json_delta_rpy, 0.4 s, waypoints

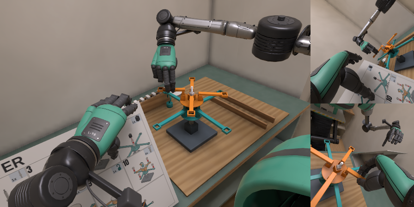R 539 11 219, -8 7 -99, -72 68 11, 6, tips 15 37 124, 23 58 125, 7 58 126, -10 43 56, -22 41 51. L 405 251 266, 54 -39 -74, -34 70 -62, 96, tips 15 12 123, 21 -106 124, 4 -106 125, -13 -107 122, -28 -104 102. Base. Camera 75 360 565, 70 -43 -57, -57 -82 -9

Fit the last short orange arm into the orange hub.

{"right": {"position": {"x": 0.1, "y": -0.3, "z": -5.1}, "grip": 0.00, "thumb": {"thumb_x": 3.0, "thumb_y": 25.3, "thumb_z": -11.3}, "index": {"index_x": -2.1, "index_y": -12.5, "index_z": -4.8}, "middle": {"middle_x": -1.7, "middle_y": -13.2, "middle_z": -6.3}, "ring": {"ring_x": -0.2, "ring_y": 0.3, "ring_z": -0.2}, "little": {"little_x": 0.6, "little_y": -0.5, "little_z": 0.9}}, "left": {"position": {"x": -0.1, "y": -0.4, "z": 0.1}}, "base": {"forward": -0.1, "left": 0.0, "turn_left": 0.0}}
